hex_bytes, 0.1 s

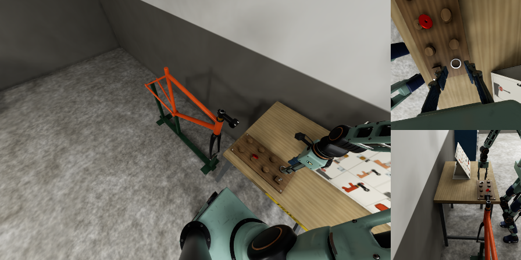R 452 620 184, -1 100 0, 74 0 67, 51. Base. Camera 684, 0 85 53, 100 0 0

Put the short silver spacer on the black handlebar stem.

7FA7FC8A0800800800A13800800800
